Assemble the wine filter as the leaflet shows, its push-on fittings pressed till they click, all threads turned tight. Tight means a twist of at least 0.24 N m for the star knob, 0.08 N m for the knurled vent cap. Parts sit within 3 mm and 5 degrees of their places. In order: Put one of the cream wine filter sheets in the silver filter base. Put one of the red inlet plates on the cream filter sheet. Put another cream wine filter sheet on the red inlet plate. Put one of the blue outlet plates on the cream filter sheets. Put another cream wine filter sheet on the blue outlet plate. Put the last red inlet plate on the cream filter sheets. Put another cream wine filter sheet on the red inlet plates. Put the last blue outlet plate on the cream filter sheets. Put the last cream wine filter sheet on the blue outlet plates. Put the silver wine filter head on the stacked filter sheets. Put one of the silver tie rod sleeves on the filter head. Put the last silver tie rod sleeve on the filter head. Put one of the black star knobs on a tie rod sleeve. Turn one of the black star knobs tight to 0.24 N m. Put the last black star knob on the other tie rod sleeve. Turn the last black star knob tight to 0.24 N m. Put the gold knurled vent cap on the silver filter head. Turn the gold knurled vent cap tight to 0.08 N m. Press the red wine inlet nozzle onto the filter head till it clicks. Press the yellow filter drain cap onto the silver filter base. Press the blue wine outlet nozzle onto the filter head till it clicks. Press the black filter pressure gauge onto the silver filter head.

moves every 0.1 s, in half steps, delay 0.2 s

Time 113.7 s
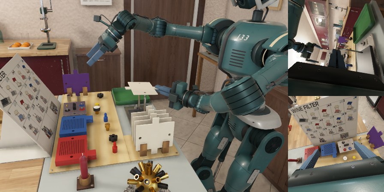C524 R446564481431571486480499598110e520539553 L516593483420495560493600498003e563557386

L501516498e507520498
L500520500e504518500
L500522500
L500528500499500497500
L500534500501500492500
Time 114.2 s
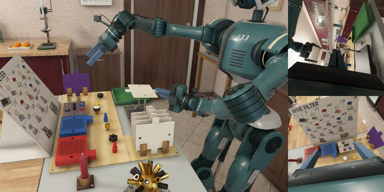C524 R446564481431571486480499598110e520539553 L516597483420495560492600498003e565562384

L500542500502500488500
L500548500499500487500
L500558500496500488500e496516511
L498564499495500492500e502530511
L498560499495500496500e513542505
